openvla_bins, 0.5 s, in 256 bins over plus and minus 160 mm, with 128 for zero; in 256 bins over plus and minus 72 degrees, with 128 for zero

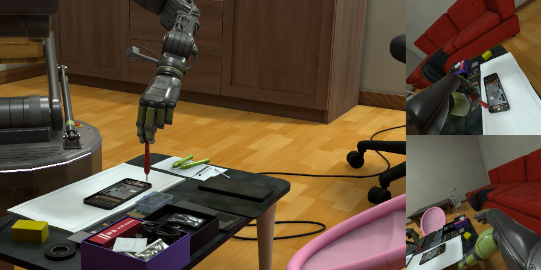R -567 -84 1221, 84 45 30, 31 6 -95, 96, tips 15 -12 123, 21 106 124, 4 106 125, -13 107 122, -28 104 102. L -118 5 1401, -11 97 20, 24 -17 96, 0, tips 13 -41 124, 25 -55 126, 6 -52 124, -11 -43 56, -22 -42 51. Camera 796, 2 -96 -28

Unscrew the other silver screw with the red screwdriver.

128 128 128 128 128 128 255 128 128 128 128 128 128 128 128 128 128 128 128 128 128 128 125 128 129 129 79 113 0 128 126 128 128 127 129 128 130 127 128 128 128 128 128 128
